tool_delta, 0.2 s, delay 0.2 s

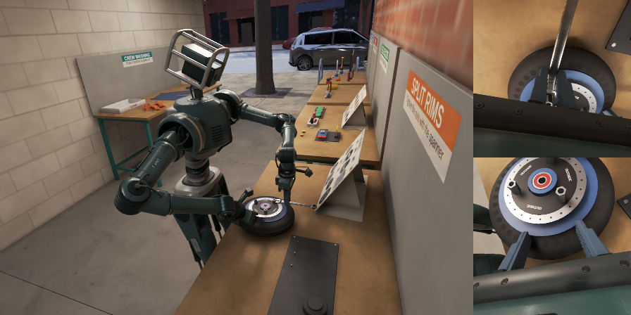R 14 677 894, 44 69 57, 79 0 -61, 70. L 162 657 973, 0 100 0, -37 0 -93, 14. Base. Camera 749, -3 41 91, 100 8 0

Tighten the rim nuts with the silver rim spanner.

R494499504500498500500 L487504501500500500486 B500500500
